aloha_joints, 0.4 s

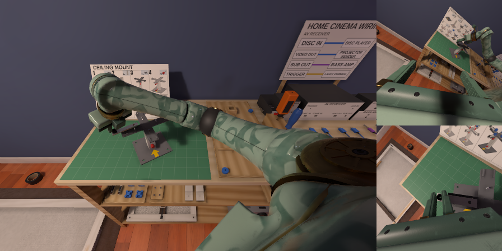R joints 70 19 -53 95 79 -115 -98, 601 -75 181, 50 13 -86, 21 -98 -3, 14. L joints -31 46 82 140 -91 96 -30, 292 367 317, 67 -56 -49, -46 -83 32, 110. Torso joints 311. Base. Head -40 43. Camera 141 -53 531, 57 -47 -68, -64 -77 0
[-0.539, 0.795, 1.438, 2.446, -1.581, 1.674, -0.516, 1.00, 1.229, 0.331, -0.926, 1.662, 1.387, -2.004, -1.713, 0.13, 0.311, 0.000, 0.000, 0.000, -0.689, 0.743]

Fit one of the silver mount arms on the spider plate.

[-0.539, 0.796, 1.438, 2.447, -1.581, 1.673, -0.513, 1.00, 1.203, 0.347, -0.929, 1.687, 1.356, -1.976, -1.730, 0.00, 0.311, 0.000, 0.000, 0.000, -0.689, 0.743]
